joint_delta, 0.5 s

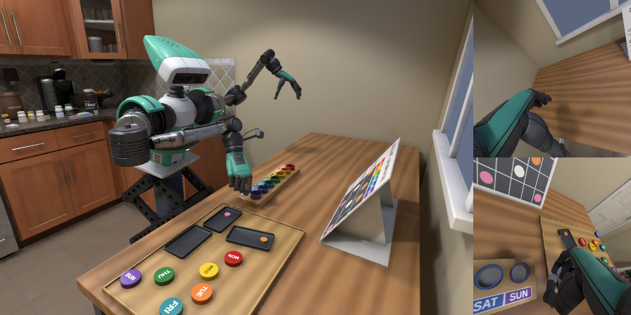R joints 101 54 -91 124 64 -102 112, 459 -189 60, -10 8 -99, 70 -70 -13, 6, tips 18 31 106, 18 61 108, 7 44 69, -10 41 61, -22 40 55. L joints 124 85 -72 112 78 -104 45, 430 421 309, 1 0 -100, -91 -42 -1, 96, tips 15 12 123, 21 -106 124, 4 -106 125, -13 -107 122, -28 -104 102. Torso joints 208. Base. Camera 776 -893 464, -41 85 -34, 90 43 0

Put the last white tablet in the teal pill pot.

R486308503386478537441497t500501499i500497499m500500501r500500500l500500500 L500500500500500501500500 B500500500
